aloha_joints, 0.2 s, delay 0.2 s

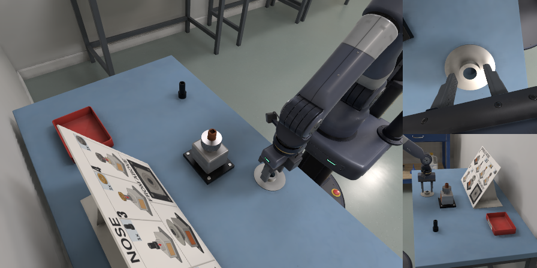R joints -2 26 104 0 51 96, 432 15 27, 0 0 -100, -100 7 0, 47. Torso joints 443. Camera 837 156 612, -43 -48 -76, -78 62 6
[-0.037, 0.454, 1.807, 0.003, 0.883, 1.676, 0.43, 0.443]

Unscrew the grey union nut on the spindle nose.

[-0.016, 0.321, 1.691, 0.001, 1.130, 1.948, 0.46, 0.443]
